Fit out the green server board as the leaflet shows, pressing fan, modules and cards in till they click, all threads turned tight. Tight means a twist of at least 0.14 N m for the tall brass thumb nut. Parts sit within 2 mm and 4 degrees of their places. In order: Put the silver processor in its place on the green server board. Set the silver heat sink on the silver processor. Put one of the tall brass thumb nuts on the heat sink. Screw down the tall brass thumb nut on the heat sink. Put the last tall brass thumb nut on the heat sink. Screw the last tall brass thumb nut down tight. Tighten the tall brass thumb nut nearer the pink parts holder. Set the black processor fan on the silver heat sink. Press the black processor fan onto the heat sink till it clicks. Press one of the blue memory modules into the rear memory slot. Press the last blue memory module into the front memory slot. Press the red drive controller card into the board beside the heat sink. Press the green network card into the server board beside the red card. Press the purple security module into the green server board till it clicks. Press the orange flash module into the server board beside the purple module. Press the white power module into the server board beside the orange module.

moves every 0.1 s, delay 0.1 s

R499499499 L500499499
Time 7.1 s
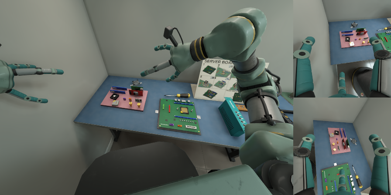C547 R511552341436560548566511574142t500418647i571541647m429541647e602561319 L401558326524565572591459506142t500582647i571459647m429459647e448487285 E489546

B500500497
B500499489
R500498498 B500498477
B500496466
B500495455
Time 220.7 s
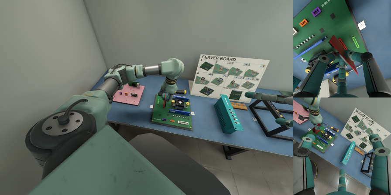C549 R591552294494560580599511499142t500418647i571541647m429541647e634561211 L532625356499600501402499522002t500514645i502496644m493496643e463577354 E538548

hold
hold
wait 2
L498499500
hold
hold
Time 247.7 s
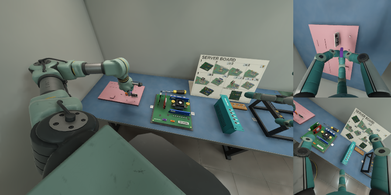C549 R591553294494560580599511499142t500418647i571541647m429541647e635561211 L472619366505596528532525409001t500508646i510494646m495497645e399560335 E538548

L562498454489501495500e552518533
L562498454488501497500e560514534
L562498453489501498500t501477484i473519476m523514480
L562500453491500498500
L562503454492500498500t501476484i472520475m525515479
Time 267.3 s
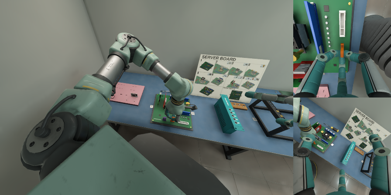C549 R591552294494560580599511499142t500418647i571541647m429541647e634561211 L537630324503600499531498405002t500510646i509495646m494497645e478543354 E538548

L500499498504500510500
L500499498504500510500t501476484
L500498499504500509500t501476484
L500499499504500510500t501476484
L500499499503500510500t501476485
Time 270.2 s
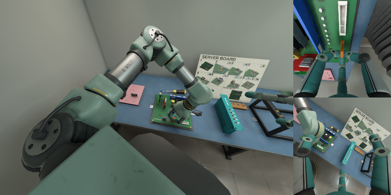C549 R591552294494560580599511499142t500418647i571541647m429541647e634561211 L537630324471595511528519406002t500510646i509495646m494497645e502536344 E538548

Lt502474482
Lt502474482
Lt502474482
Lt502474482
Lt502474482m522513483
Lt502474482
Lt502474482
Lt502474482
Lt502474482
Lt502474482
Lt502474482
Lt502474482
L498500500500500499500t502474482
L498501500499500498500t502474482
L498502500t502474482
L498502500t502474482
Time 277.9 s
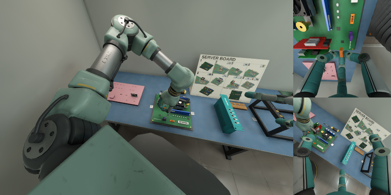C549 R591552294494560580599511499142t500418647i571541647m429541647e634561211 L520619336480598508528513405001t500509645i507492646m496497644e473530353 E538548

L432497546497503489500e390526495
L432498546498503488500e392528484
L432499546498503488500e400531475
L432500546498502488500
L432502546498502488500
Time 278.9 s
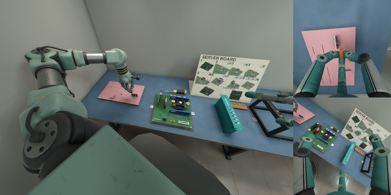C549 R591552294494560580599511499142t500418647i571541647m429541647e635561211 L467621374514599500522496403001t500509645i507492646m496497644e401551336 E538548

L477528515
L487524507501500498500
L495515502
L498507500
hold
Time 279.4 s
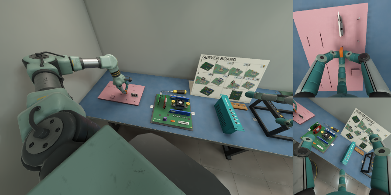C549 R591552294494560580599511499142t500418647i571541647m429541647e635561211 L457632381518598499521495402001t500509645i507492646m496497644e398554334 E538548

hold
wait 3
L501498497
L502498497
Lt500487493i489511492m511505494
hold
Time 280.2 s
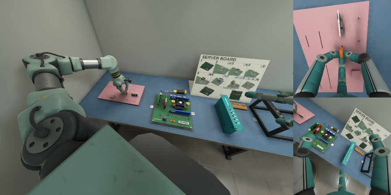C549 R591552294494560580599511499142t500418647i571541647m429541647e635561211 L457633381518598499521495402001t500509645i507492646m496497644e398554334 E538548

hold
hold
hold
L500498498
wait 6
L500499499500500501500
L501500499
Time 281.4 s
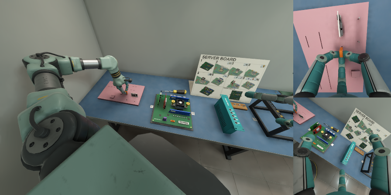C549 R591552294494560580599511499142t500418647i571541647m429541647e635561211 L457633381518598499521495402001t500509645i507492647m496496645e398554334 E538548

L501501498501500502500
L501502498
L501502498501499502500
L500501498
L500500498
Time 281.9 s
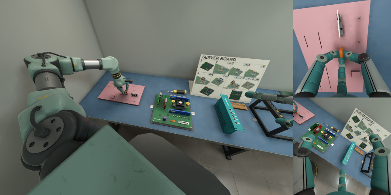C549 R591552294494560580599511499142t500418647i571541647m429541647e635561211 L458634381516599500522497402001t500509645i507492647m496496645e399554334 E538548

hold
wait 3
L501498499501500500500
L501499498
L501499498502500501500
hold
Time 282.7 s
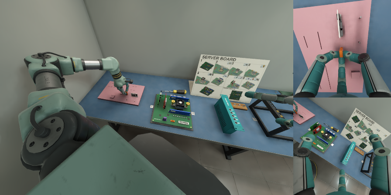C549 R591552294494560580599511499142t500418647i571541647m429541647e635561211 L458634380516599501522497402001t500509645i507492647m496496645e399554335 E538548

hold
L500500499500500500500
L500501499
L500502499
L500502498
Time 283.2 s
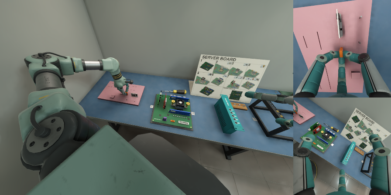C549 R591552294494560580599511499142t500418647i571541647m429541647e635561211 L458635380515599502522498402001t500509645i507492647m496496645e399554335 E538548

L500502498
L500502498
L500501499
L500501499
hold
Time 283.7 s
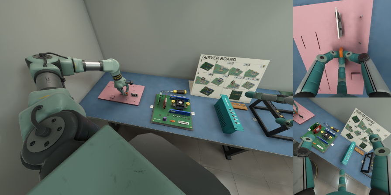C549 R591552294494560580599511499142t500418647i571541647m429541647e635561211 L458636380515599502522498402001t500509645i507492647m496496644e399554335 E538548

hold
Lt501485491i486512491m513507492
Lt501484490i484513489m515508490
Lt501482488i482514487m516509488
Lt501487492i486511491m512507492
Lt500496498i495504498m504502498
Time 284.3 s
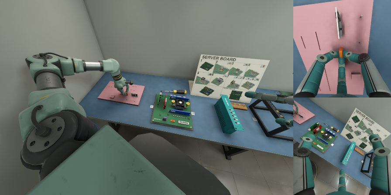C549 R591552294494560580599511499142t500418647i571541647m429541647e635561211 L458636380515599502522498402000t500508645i507491647m496496644e399554335 E538548

L500498499t500501500i501500500m499500500
Lt500503500i502499500m498499500
L500499499t500503500i503499499m497498500
Lt500504500i504498499m496498500
Lt500508501i508498500m490495501
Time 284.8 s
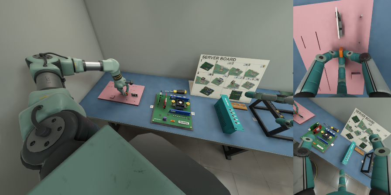C549 R591552294494560580599511499142t500418647i571541647m429541647e635561211 L458636380515599502522498402005t500511645i509490647m495496644e399554335 E538548

Li507499500m491496502
Lt500505501i505501500m492497502
Lm496498501
Li501501500
Lm499499500
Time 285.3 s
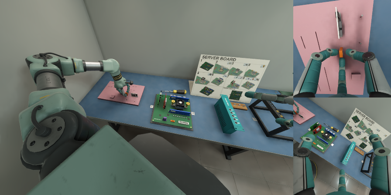C549 R591552294494560580599511499142t500418647i571541647m429541647e635561211 L458637380515599502522498402022t500519646i517490646m484490646e399554335 E538548

Lm499500500
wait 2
L501497498500499503500
L502496499499497506500
L504496499499496508500
L504496499499495508500
Re500502501 L504496499499495508500e517492513
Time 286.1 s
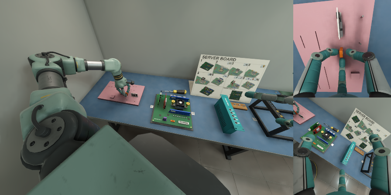C549 R591552294494560580599511499142t500418647i571541647m429541647e635561211 L458636380510599501524499403023t500520646i517490646m483490646e401554337 E538548

L503496499499495508500
L502496499499497506500
hold
hold
hold
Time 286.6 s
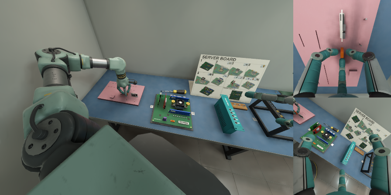C549 R591552294494560580599511499142t500418647i571541647m429541647e635561211 L459635380500600500530500405023t500520646i517490646m483490646e406551340 E538548

hold
Lt500496500i496503500m504502500
hold
Lt500496500
Lt500496500i496502500m504502500
Lt500496500i496502500m504502500
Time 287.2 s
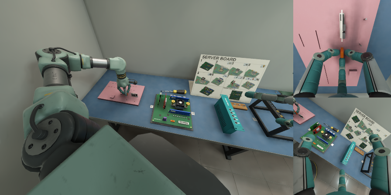C549 R591552294494560580599511499142t500418647i571541647m429541647e635561211 L459635380500600500530500405016t500516646i513492646m486492646e406551340 E538548

Lt500496500i496502500m504502500
Lt500495500i496503500m504503500
Lt500501500i500501500m504503500
Lt500499499i498502498m501501499
Lt500487492i483510488m516509489
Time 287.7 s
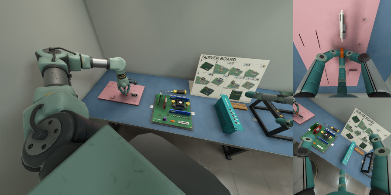C549 R591552294494560580599511499142t500418647i571541647m429541647e635561211 L459635380500600500530500405008t500512647i510494648m490494647e406551340 E538548

Lt500474484i469517475m528516476
Lt500474483i469518474m529516475
Lt500478486i473517478m525514480
Lt500479487
hold
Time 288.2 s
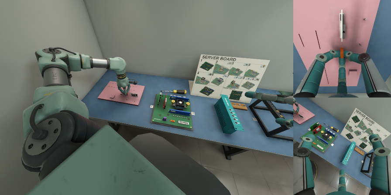C549 R591552294494560580599511499142t500418647i571541647m429541647e635561211 L459635380500600500530500405003t500510645i508494646m493496645e406551340 E538548

hold
L500496499
L500494499
L500493499
L501492499
L501490499
L500489499i474518479
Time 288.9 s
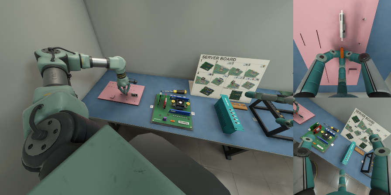C549 R591552294494560580599511499142t500418647i571541647m429541647e635561211 L459634380500600500530500405003t500510645i508494646m493496645e406551340 E538548

L500491498
hold
L500497498
hold
hold
hold
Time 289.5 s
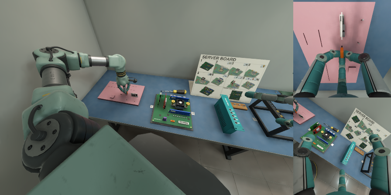C549 R591552294494560580599511499142t500418647i571541647m429541647e635561211 L459631380500600500530500405003t500510645i508494646m493496645e405550340 E538548

L501488498501500500500
L504477496503500500500i474519478m524513481
L514466488506500500500
L526462478509500499500
L541468468513500498500
L551479461515500497500
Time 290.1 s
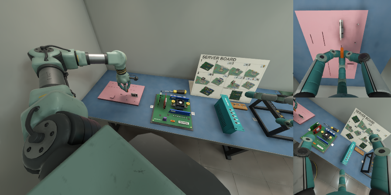C549 R591552294494560580599511499142t500418647i571541647m429541647e635561211 L461624379500600504530504405003t500510645i508494646m493496645e404549338 E538548

L557490456514500495500
L560496454512501493500
L560498454507501492500e543487524
L560499454503501492500e550485526
L560498454498501493500e558483525
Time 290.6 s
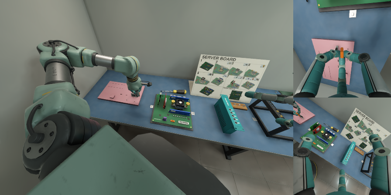C549 R591552294494560580599511499142t500418647i571541647m429541647e635561211 L486618361508597524530521407003t500510645i508494646m493496645e413545344 E538548

L560499454495501494500e563486524
L560499455493501496500
L560498456492501497500t501478486i475520478
L561499456490501500500
L560500456488501502500t501477485i473521476m525514479
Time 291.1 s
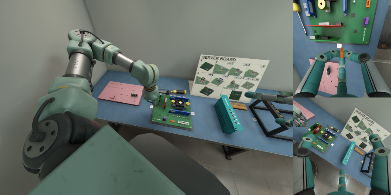C549 R591553294494560580599511499142t500418647i571541647m429541647e635561211 L511618343515597518530513406003t500510645i508495646m493496645e439539354 E538548

L556505459488501505500t501475484i471521474m527515478
L550511463489501506500t501474482i470522471m528516475
L539520471491501507500t501474482
L527526479493501506500t501474482
L515527488495500504500t501474482m528515476
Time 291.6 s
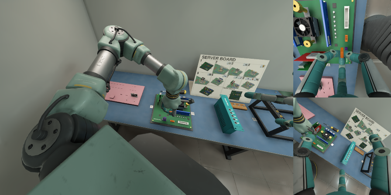C549 R591553294494560580599511499142t500418647i571541647m429541647e634561211 L533622327508600503528500404002t500510645i508495646m494496645e470538355 E538548

L507523494497500502500
L502515498
hold
L499501499500500500500
L499499499
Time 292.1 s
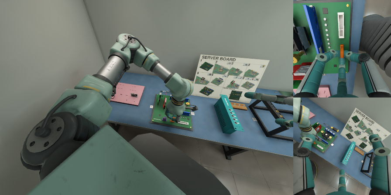C549 R591553294494560580599511499142t500418647i571541647m429541647e634561211 L538630323504600498528497404002t500510645i509495646m494496645e478544354 E538548

hold
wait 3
L497499501
hold
Lt501474482i470523471m527515477
hold
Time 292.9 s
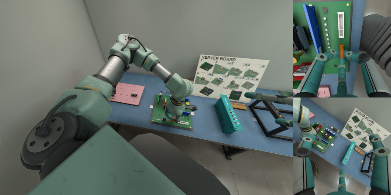C549 R591553294494560580599511499142t500418647i571541647m429541647e634561211 L537631324504600498528497404002t500510645i509495646m494496645e478544355 E538548

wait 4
L499499499501500500500
L499500499502499499500
L499500499503499499500t501473481
L500500499503499499500
L500501499
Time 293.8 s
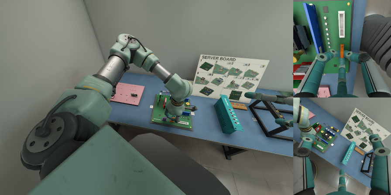C549 R591553294494560580599511499142t500418647i571541647m429541647e634561211 L537631324505600500529498404002t500510645i509495646m494496645e478544354 E538548

L499502499
L499504499t501473481i470523470m526515478
L498504499
L499504499t501474481m524514480
L499505499t501473481i470525468m517510486
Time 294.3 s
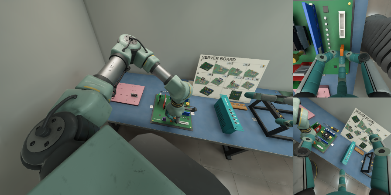C549 R591553294494560580599511499142t500418647i571541647m429541647e634561211 L537632324505600501529500404000t500509645i508494646m499499641e479545354 E538548

L499506500t501473480i469526467
L499507500t502470477i466527462m520512482
Lt502470476i466528461
Lt502471479i467528463m520512483
L500506500500500500500t502471478i468528463
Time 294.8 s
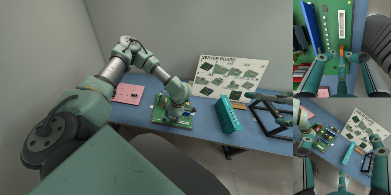C549 R591553294494560580599511499142t500418647i571541647m429541647e635561211 L538633324505600502529500404000t500508644i508493645m499499641e479546355 E538548

Lt502471479m520511484
Lt500472480i465522465m526516472
hold
L500507499
L500508499
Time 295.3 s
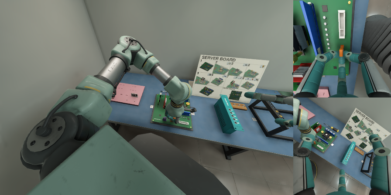C549 R591553295494560580599511499142t500418647i571541647m429541647e635561212 L538633324506600502529500404000t500508644i507493645m499499641e479546355 E538548

L501510499
L502512499
L502513499
hold
hold
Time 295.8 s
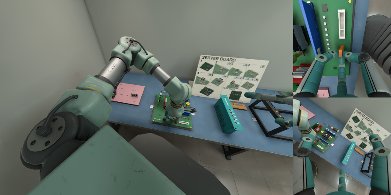C549 R591553295494560580599511499142t500418647i571541647m429541647e635561212 L538634324506600502529500404000t500507644i507492645m498498641e480547355 E538548

hold
L502508499t500476483i468523469m525515476
L501506499t500479487i472521475m521513482
L501505499t500482489i475519478m518512485
L500504499t500484490i477518481m516511487
L500502499t500485491i478517483m515510489
L499501499t500486492i479516484m514509490
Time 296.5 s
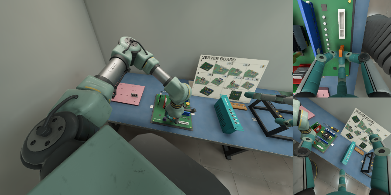C549 R591553295494560580599511499142t500418647i571541647m429541647e635561212 L538634324506600502529500404000t500508644i507492646m498498641e479546355 E538548

Li480516485m513508491
Lt500486492m512508491
Lt500487493i481515486m512507492
Lm511507492
hold
hold
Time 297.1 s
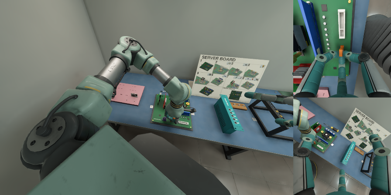C549 R591553294494560580599511499142t500418647i571541647m429541647e635561211 L537634324506600502529500404000t500508645i507492646m498498642e479546355 E538548

L499502500
L498501500i482514487m511506493
L497501500
hold
L497501500
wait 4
L497500500t500488494i483512488m508505495
Lt500489495i485512490m506504496
Lt500490495i486511491m505503497
Lt500490495
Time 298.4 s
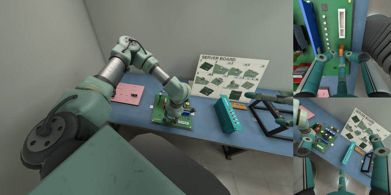C549 R591553294494560580599511499142t500418647i571541647m429541647e634561211 L537634324506600502529500404000t500509645i508492646m499499642e478546355 E538548

Lt500491495i487510491m504502497
hold
Li487509492m503502498
hold
Li488509492m503501498
hold
hold
L499499500500500500500
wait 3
Lt500495498i493506496m502501499
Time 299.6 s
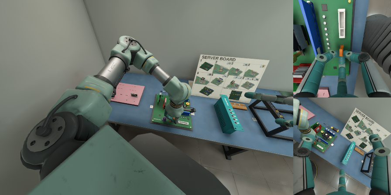C549 R591553294494560580599511499142t500418647i571541647m429541647e634561211 L537634324506600502529500404000t500509645i508492647m498499642e478546355 E538548

Lt500499500i499501500m501500500
Lt500501500i501499500m499499500
Lt500502500i502499500m498499500
Lm498499500
hold
L499499499
Lt500500499
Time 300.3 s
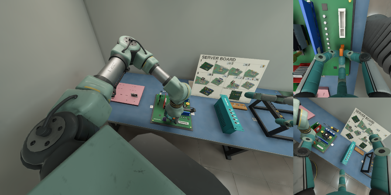C549 R591553294494560580599511499142t500418647i571541647m429541647e634561211 L537634324505600502529500404005t500512646i510491647m496497642e478546355 E538548

hold
L500499499
L502499499
L503498499
L504498499
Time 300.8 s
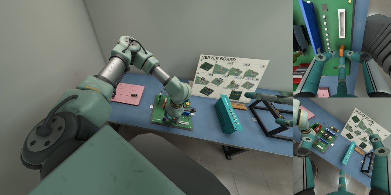C549 R591553294494560580599511499142t500418647i571541647m429541647e634561211 L537634324505600502529500404005t500512645i510491647m496497642e479546355 E538548

hold
L501498499
hold
hold
Lt500500501m501501499
hold
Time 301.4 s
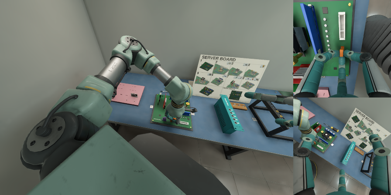C549 R591553294494560580599511499142t500418647i571541647m429541647e634561211 L538633323505600502529500404006t500512645i510491647m495496643e480546354 E538548

hold
Lt500499500
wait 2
Lt500499499
L498499500m502501499
L497498500m502502498
L496498500
L496497500
L496498500m501500500
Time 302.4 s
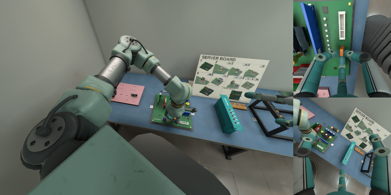C549 R591553294494560580599511499142t500418647i571541647m429541647e634561211 L538633324506600502529500404005t500512646i510491647m495497642e479545354 E538548

L496498500m500499501
Lt500499499
hold
hold
hold
Lt500505500i505498500m494497502
